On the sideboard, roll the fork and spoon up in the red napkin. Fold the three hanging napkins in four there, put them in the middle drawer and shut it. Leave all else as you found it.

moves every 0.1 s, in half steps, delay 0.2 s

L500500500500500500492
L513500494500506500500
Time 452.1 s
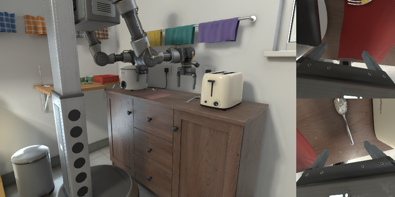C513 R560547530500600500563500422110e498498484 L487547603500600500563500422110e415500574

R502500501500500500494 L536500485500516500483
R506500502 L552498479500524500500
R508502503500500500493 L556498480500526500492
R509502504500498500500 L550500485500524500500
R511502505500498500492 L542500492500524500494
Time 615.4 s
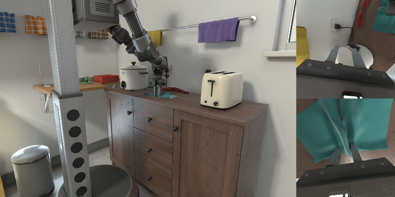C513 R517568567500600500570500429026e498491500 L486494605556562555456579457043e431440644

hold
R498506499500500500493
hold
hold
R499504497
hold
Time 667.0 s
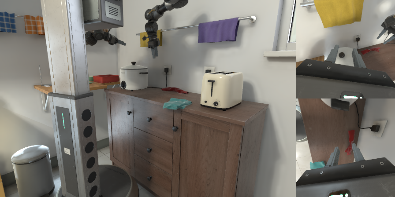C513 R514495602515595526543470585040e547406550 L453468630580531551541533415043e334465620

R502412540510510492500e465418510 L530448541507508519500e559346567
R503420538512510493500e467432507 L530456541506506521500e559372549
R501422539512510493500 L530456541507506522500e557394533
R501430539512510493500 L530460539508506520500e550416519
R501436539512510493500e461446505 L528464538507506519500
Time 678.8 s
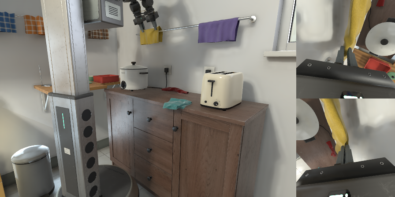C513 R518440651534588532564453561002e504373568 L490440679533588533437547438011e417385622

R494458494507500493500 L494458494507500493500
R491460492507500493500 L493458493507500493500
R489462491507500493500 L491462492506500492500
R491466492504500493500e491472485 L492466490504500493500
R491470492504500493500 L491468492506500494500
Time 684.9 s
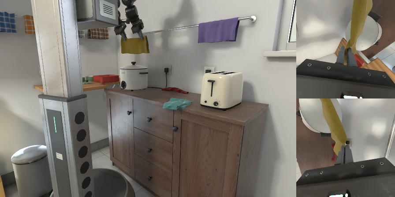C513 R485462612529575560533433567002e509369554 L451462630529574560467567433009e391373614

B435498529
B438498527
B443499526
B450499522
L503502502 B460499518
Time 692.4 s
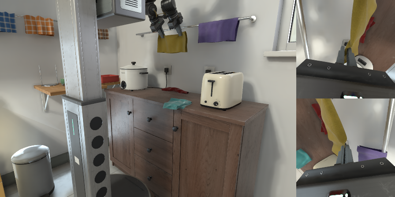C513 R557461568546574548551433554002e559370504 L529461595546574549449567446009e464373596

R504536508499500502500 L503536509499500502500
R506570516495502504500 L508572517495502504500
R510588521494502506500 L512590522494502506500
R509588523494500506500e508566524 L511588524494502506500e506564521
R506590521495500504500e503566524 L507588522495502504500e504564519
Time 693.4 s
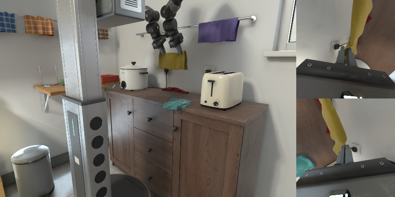C513 R559494575542580542556440557002e562395513 L531494602542580543444560443009e467397603

R500596522498500503500e498596503 L501596524496502502500
R497596519498502503500 L499596523496502502500e483588508
R496586514498502503500e481578507 L499584516e483580503
R496572509e488574497 L499574509497502501500
R496562502499500502500e493560493 L497562501
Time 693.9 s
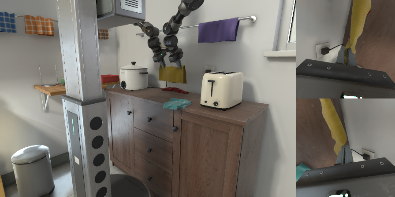C513 R560520581540583539559444558002e561419515 L532520608539583539441555442009e464419607

R497550498 L498550496
R493540493 L496540492500500500500e493538496
R488534490 L489534488e487540498
R482528483501500498500 L479526484501500498500e482534502
R477522477502500497500 L474522478502500497500
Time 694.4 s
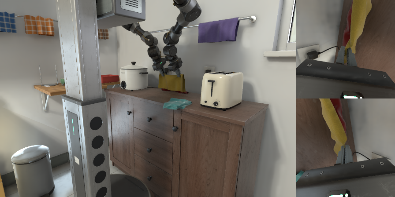C513 R558534580539584538560445558002e558434515 L532534608539584538440555442009e462433605

R469520470504500498500e503528488 L471520471504500498500
R469518467504500498500e507534483 L469518467504500498500
R470516469502500497500e502530487 L470516469502500497500
R473516472502500497500 L473516472502500497500
R473516475 L473516475
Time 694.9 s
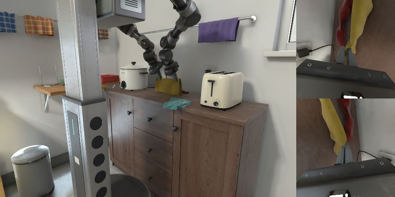C513 R551540573541582540559443557002e558441512 L524540601541582540441557443009e458440605

R473516475501500498500 L473516475501500498500e484526499
R473516475502500497500 L473516475502500497500e476532501
R474518473 L473518475504500498500
R474520473502500497500 L474520473504500498500
R474522473502500497500 L473522472502500497500
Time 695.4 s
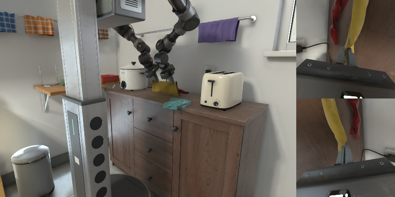C513 R544545567543580542557440556002e557447511 L517545594543580542443560444009e454446606

R472524474504500498500 L471524471502500497500
R472524474504500498500 L473524472502500497500
R472526474503500495500e479528498 L474526473504500498500
R475524476503500495500e478524500 L477524477504500498500
R486514486 L486514486e496514495
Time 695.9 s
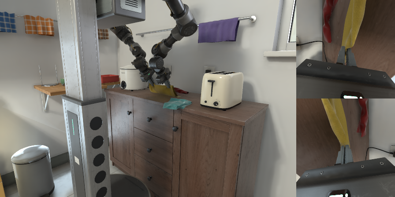C513 R537551560545578544556437554002e553454509 L510551587545578544445563446007e452452604

Le493508500
hold
R500500500
hold
R498504496 L498502496501500498500
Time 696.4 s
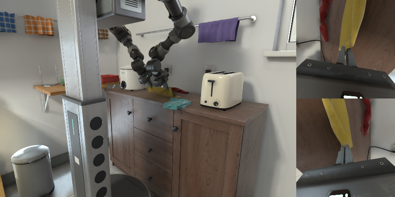C513 R534553557546576545555436553002e550458509 L507553585546577545445564446007e451455602

R489512488 L489512488
R481520482503500499500 L481520482501500498500
R479524481504500498500 L479524481502500497500
R481522482502500497500 L482522481
R482522481502500497500 L482522481504500498500
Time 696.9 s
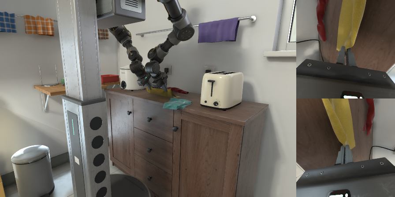C513 R532556555547576546555435553002e549460508 L505556582547576546446565447007e452457601

R483518482 L482520483
R483518482 L482518483
R484514485 L484514485
R484514485 L486514486
R489512488 L487512487
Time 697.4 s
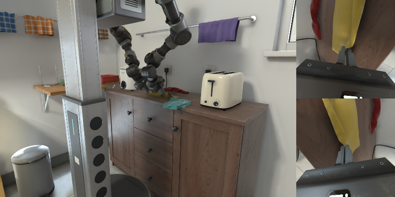C513 R527562550548574547553433552002e545466506 L500562578548574547447567448007e454461597

R494506494 L493506493
hold
hold
hold
R503496502500500500510 L503496502500500500510
R506494506500500500520e500490507 L507492507500500500515
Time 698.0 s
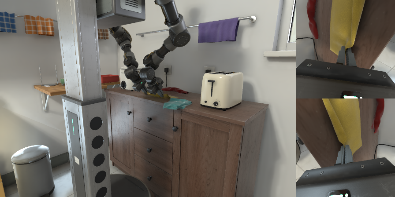C513 R525564548548574547553433552002e543468505 L498564576548574547447567448007e454463595

R506494506 L506492506
R503494502500500500509 L502494504
R498494499 L498496499
R494494494 L494496494500500500504
R491496489 L489496488
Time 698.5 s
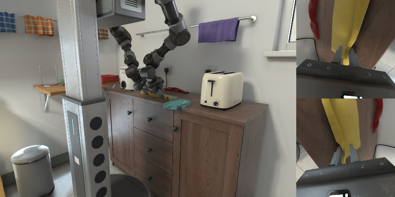C513 R526562549548574547553433552024e544467506 L499562577548574547447567448022e454462596

R486498486500500500505 L484496485
R482498483 L482496483
R483494482 L482494483500500500505
R483486482 L483486482
R481476482500500500505 L485476483500500500503
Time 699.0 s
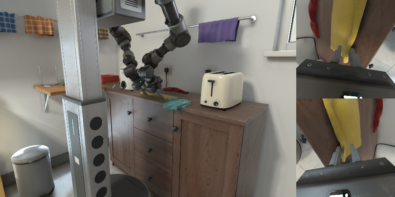C513 R523561546548575547554433552029e544469504 L496561574548574547447567448026e453462596

R481462482 L483462482
R482458483e501560429 L482456483
R491472489501500498500e499546444 L489470491
R499488494e498520474
Re499502497 L501500498
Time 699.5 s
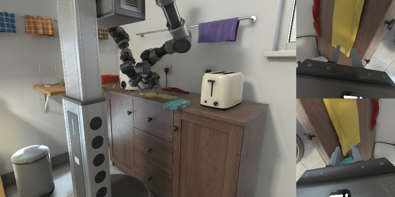C513 R517553541547575546554434552034e545481490 L491553569548575547447567448034e448462600

hold
R502500501 L500500500498500499503
R506492499500498500500 L501498498496494499500
R511486495501496498500 L505496496490486501505
R513482494501496498500e522500478 L505496496487482501500
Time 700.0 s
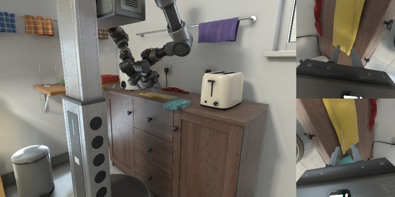C513 R518552541548574547553433552034e546481489 L491552569548575546447567447034e447462600

R515482495500496500503e525498476 L506496499487484498500
R515482495500496500500e523496479 L507498497487484498500
R517482497e522496481 L509496497486484500504
R514482497501496498500e521496483 L507496497486482500500
R512482496e524496482 L507496497487482498500
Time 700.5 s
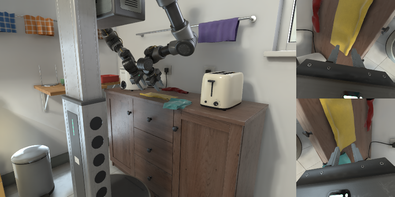C513 R521548540547574549551433554037e550481485 L492552568541580544455560434039e433471600

R512482496503496499500e522494485 L507496497487482498500
R515482495502496501500e520492487 L509496497488484499504
R516482498500496500500e520492487 L508498498488484499500
R516482498501496498500e519488486 L509496497487484498503
R514480497501496498500e519492486 L508498496487482498500
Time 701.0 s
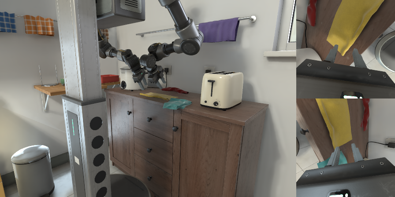C513 R525543539545573551549432554037e556480480 L494551567534585540467550420047e417485590

R514480497500496500500e517494485 L507498497488482499500
R512482496500496500500e514494486 L508498498488484499500
R516482498501496498503e516494487 L507498497488484499504
R516482498501496498500e516494487 L507498497488482499500
R514480497500496500500e517494485 L507498497486482500500
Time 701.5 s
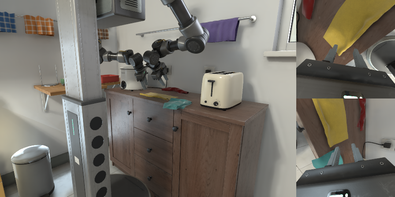C513 R529538538544573553546432556037e561478476 L496551567528590534480540410050e411495575

R514480497500496500500e517490485 L508498496486482500500
R514480497e516492487 L508500496488482499504
R514480500503496499500e512492489 L508500498488484499500
R513482499e513494487 L508500498487484501500
R512480501500496500500 L508500496487482501500
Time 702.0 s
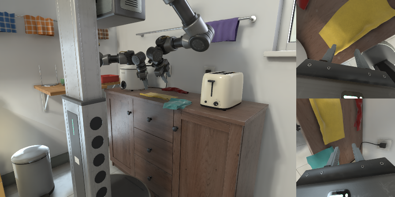C513 R533533538542572555544431557040e565476472 L498550566523594526496528404058e411502559

R516478498500496500500 L508498496488482499504
R520472499501494498500 L510500492489478502500
R524464499501494498500 L515500491489472505500
R526460500501494498500 L520504492489468505500
R526460500503494499503 L521506490489468505503
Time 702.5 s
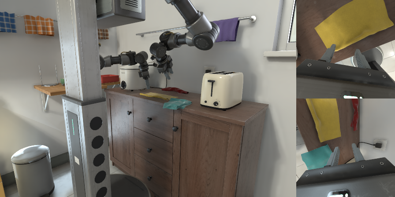C513 R537527537540572557541430559040e569474467 L500551565519597518512516402062e416505545

R525458502503494499500 L522508488489470505500
R524456504500492500500e478538435 L520510487489470505500
R522460503500494500500e450562426 L517512489489472505500
R517460504503494499500e418578436 L515510491492476504500
R512460508504494498500e374596448 L514510493492478504504
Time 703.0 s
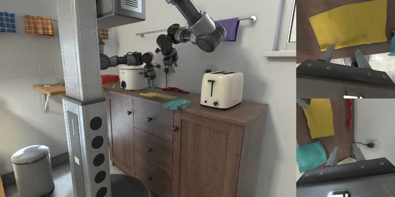C513 R544516538537571560537430561043e568479454 L506553562509599512540508408065e426504541

R514464507504496498500e330600467 L509510494493480503500
R516464508504496498500e293590502 L508508496493482503500
R517470499501498498500e276562539 L505506496493484503500
R514484490498502499500e351528526 L504504498494490501500
R508494488e464506489
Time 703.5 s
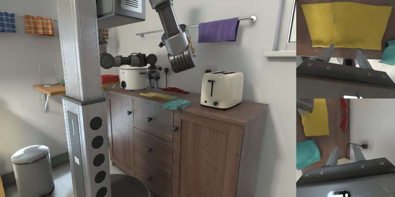C513 R549508540533570563534428561043e530502444 L509556560503600506557503418069e432503540

Re536498464
Re550496461
Re548494464
Re544492469
Re545490475
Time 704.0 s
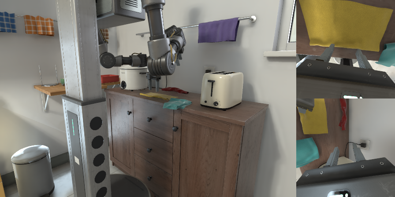C513 R551506538534570562534429562043e516505442 L510556559503600504561502420069e434502539

R499498502e543490478 L499500502500498500500
R506484506501498498500e462510513 L503504499499492502500
R515474503501496498500e362522564 L504510498495484504500
R516472501 L501510498492480504500
R508482498500498500500e422498549 L497506501494486501500
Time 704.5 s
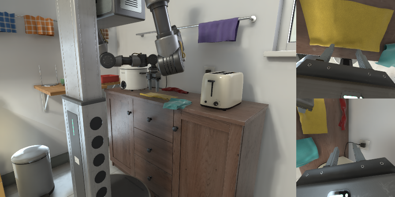C513 R551504539534570563533429562043e521505438 L510556559502600504563502422069e434502539

Re493500507
R508502496e540502476
Re556502470
R513488499 L503504499
R516468505501496498500 L499512502
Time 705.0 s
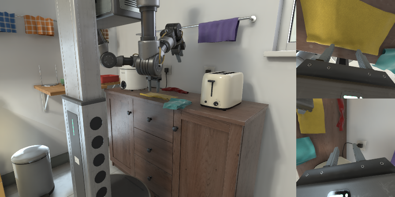C513 R553501539532570564532428562043e504506448 L510558559500600500570500429069e436502538

R511468509 L495518504
R504486505500498500500 L496524502
L501524498
R505500496 L504524498
L501518498
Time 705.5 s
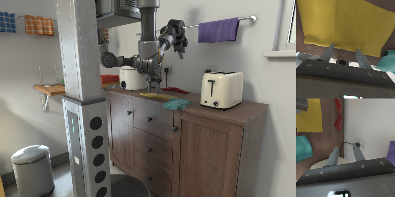C513 R555496540531569565530428562043e501505455 L510562560500600500570500428069e436502539

hold
hold
hold
L500500500
L503504499
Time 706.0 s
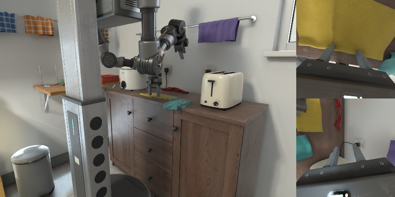C513 R556496540531569565530428562043e502505456 L510565559500600500570500428069e436502540

L500508500
L499510502
L499508502
L500504500
L501502498
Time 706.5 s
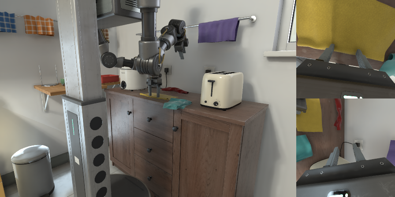C513 R556496540531569565530428562043e502505456 L510567559500600500570500428069e436502541

L501504498
L500504500
hold
L498504499
hold
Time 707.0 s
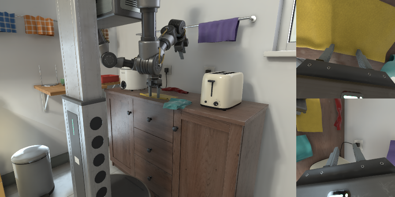C513 R556496540531569565530428562043e502505456 L510568559500600500570500428069e436501541

L500504500500500500497
hold
hold
hold
L498504499500500500496
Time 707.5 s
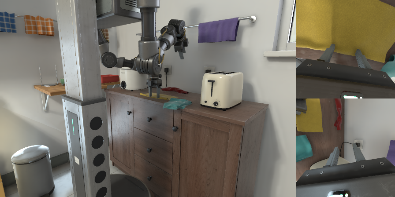C513 R556496540531569565530428562043e502505456 L510568559500600500570500428066e436501541

hold
L498502499499500502496
L498504499
hold
hold
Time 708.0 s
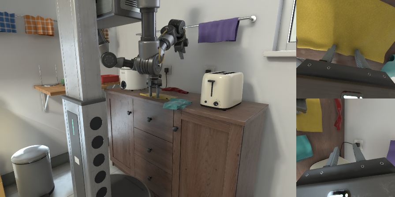C513 R556496540531569565530428562043e502505456 L510568559500600500570500428058e436501541

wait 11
L500502500
hold
L500504500
hold
hold
hold
hold
hold
L498502499
hold
L499504502
hold
hold
hold
hold
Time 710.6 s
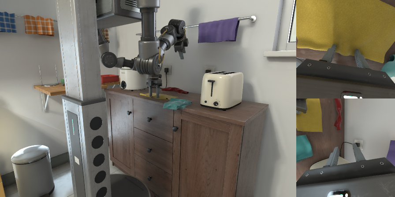C513 R556496540531569565530428562043e502505456 L510568559500600500570500428058e436501541

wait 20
L500502500500500500496
hold
L500504500
hold
hold
hold
hold
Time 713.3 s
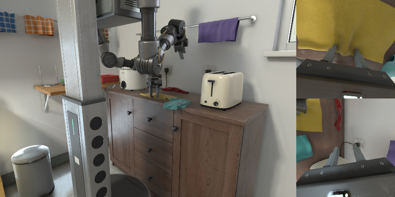C513 R556496540531569565530428562043e502505456 L510568559500600500570500428054e436501541

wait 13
L497502501
hold
L500504500
R500500500
hold
hold
hold
hold
hold
L500502500
hold
hold
L498504499
hold
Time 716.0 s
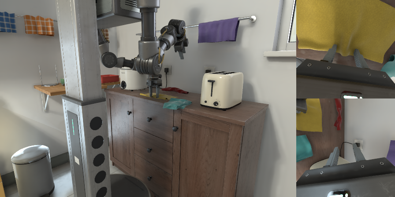C513 R556496540531569565530428562043e502505456 L510568559500600500570500428054e436501541

hold
hold
L500502500
hold
L500504500
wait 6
L500502500
hold
hold
L498504499
hold
L500504500500500500496
hold
hold
hold
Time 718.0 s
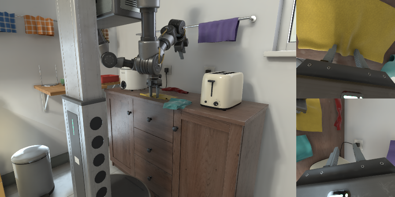C513 R556496540531569565530428562043e502505456 L510568559500600500570500428051e436501541

L498502499500500500495
hold
L499504502500500500496
hold
L500504500500500500496
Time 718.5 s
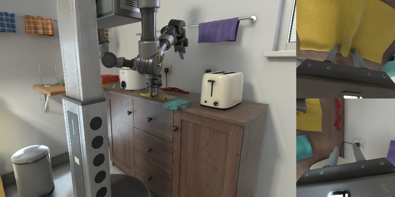C513 R556496540531569565530428562043e502505456 L510568559500600500570500428042e436501541

hold
L500504500500500500496
hold
L498502499500500500496
hold
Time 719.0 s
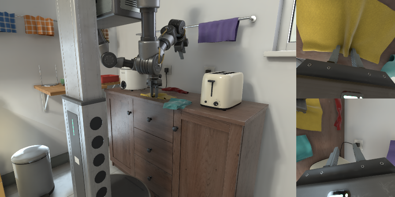C513 R556496540531569565530428562043e502505456 L510568559500600500570500428035e436501541

L500504500
hold
hold
hold
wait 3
L499502502
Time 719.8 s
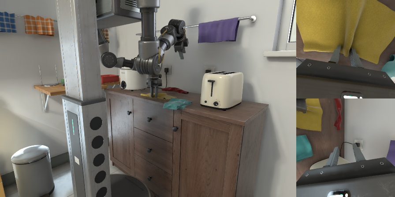C513 R556496540531569565530428562043e502505456 L510568559500600500570500428031e436501541

hold
L500504500
hold
hold
hold
hold
hold
hold
L500502500
hold
L500504500
hold
hold
hold
hold
hold
hold
L500502500
hold
L500504500
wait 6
L500502500
hold
L500504500
hold
hold
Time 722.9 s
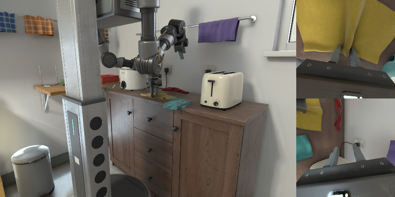C513 R556496540531569565530428562043e502505456 L510568559500600500570500428031e436501541

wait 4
L500502500
hold
L500504500
hold
hold
L500504500500500500496
hold
L500502500500500500496
hold
L500504500500500500497
hold
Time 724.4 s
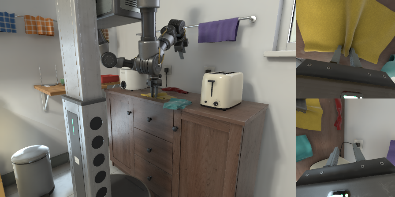C513 R556496540531569565530428562043e502505456 L510568559500600500570500428027e436501541

hold
L498504499500500500497
hold
hold
L499504502499500502497
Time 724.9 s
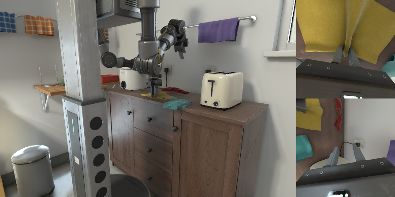C513 R556496540531569565530428562043e502505456 L510568559501600500570500428022e436501541

hold
L500504500500500500497
hold
hold
hold
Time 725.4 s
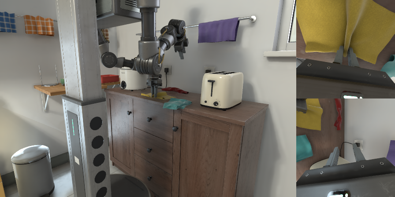C513 R556496540531569565530428562043e502505456 L510568559500600500570500428017e436501541

L500492500
L497486501499500502509
L500486500
L503492502500500500518
L505496503
L506498506
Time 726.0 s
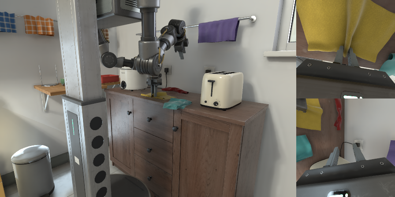C513 R556496540531569565530428562043e502505456 L510566559500600500570500428020e436502540

L509498511
L516500515500500500504
L520500520
L524500525
L523500523
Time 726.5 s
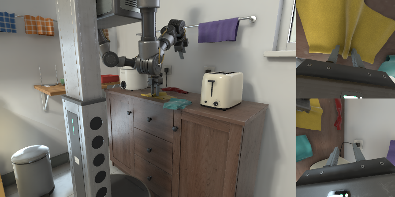C513 R556496540531569565530428562043e502505456 L512566562500600500570500428038e439500542

L518500519
L511504512
L509506508500500500503
L506510506
L504510505
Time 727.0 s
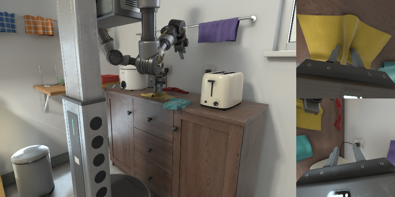C513 R556496540531569565530428562043e502505456 L518566567500600500570500428038e446497546

L501508503
hold
L498500499501500498497
hold
L500500500500500500500
